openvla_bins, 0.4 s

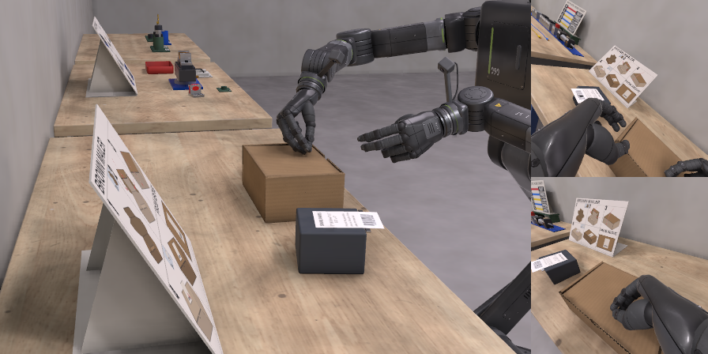R 88 -66 1463, 25 94 -21, -88 13 -45, 0, tips 15 44 124, 24 50 125, 6 50 125, -10 42 57, -22 42 51. L 202 -73 1320, -86 24 45, 38 -27 88, 22, tips 15 -28 124, 24 -65 126, 6 -65 125, -10 -41 65, -22 -39 59. Base. Camera 495, 1 -95 -31

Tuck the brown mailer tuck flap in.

128 130 129 128 128 128 1 128 124 130 129 130 129 128 130 129 128 127 130 129 127 130 128 128 127 128 128 128 60 128 128 128 128 128 128 128 128 128 128 128 129 128 128 128 128 128 128
